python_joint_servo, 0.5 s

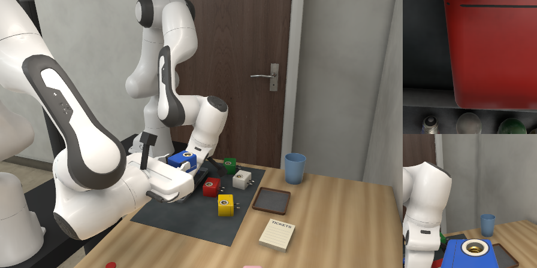R joints 1 2 -2 149 105 87 -152, 509 -169 227, 26 96 8, 97 -26 1, 45. L joints 18 15 18 137 15 44 34, 403 72 40, -34 -7 -94, 19 -98 0, 25. Camera 895 -735 577, -45 81 -38, 88 47 -3
right.servo_j([0.026, 0.042, -0.036, 2.592, 1.828, 1.521, -2.655])
right.gripper.move(0.045)
left.servo_j([0.311, 0.256, 0.312, 2.399, 0.263, 0.760, 0.602])
left.gripper.move(0.025)

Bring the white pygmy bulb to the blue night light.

right.gripper.move(0.035)
left.servo_j([0.324, 0.297, 0.312, 2.418, 0.258, 0.694, 0.610])
